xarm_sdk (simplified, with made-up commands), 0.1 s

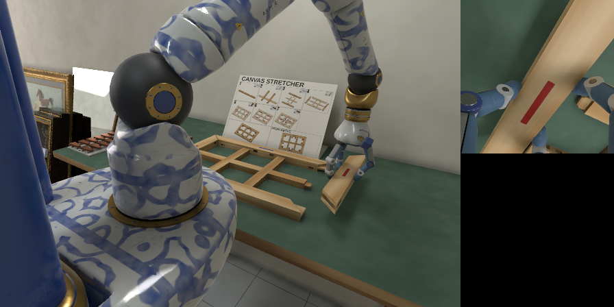R 530 -218 81, -2 -2 -100, 4 100 -2, 64, tips 0 -28 148, 37 27 146, -38 25 146. Base. Camera -214 -298 404, 79 48 -38, 53 -85 3
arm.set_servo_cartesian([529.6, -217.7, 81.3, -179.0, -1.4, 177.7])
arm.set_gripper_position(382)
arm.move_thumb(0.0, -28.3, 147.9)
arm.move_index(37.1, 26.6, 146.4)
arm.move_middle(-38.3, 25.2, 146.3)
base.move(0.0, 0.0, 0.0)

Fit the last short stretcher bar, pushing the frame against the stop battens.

arm.set_servo_cartesian([535.5, -198.8, 57.0, -179.1, -1.6, 177.3])
arm.set_gripper_position(293)
arm.move_thumb(0.0, -1.0, 135.1)
arm.move_index(28.1, 6.6, 143.3)
arm.move_middle(-29.3, 6.3, 143.1)
